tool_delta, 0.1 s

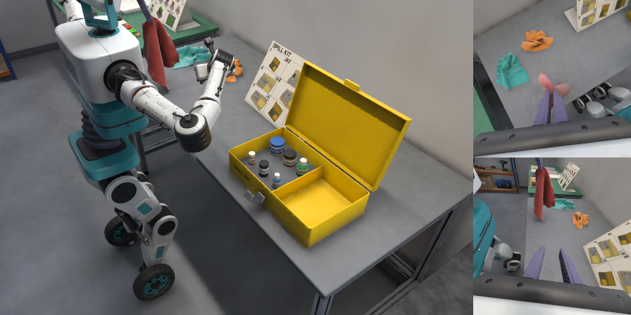R -113 718 1282, -25 64 72, 94 0 33, 37. L -393 656 1714, 30 95 5, 19 -1 -98, 7. Base. Camera 994, -1 65 76, 100 1 0

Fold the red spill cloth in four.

R500500500 L524524484495505515499 B500500500
